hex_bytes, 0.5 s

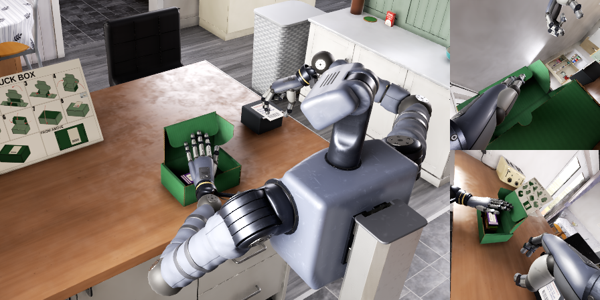R 227 967 1626, -9 100 1, -98 -9 16, 44, tips 15 18 125, 24 77 126, 6 77 125, -10 40 66, -21 39 60. L -7 1112 1507, -15 52 84, 9 85 -52, 29, tips 55 -104 74, 27 -143 97, 4 -154 102, -17 -146 96, -41 -121 87. Base. Camera 2129, 3 57 82, 100 -6 0

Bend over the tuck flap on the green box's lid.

8008008008008008008AC80080080080080080080080080080080080080080080088D7C356278D7FB804B1D8008008008008008008008008007F780D8148187F67FB800800800
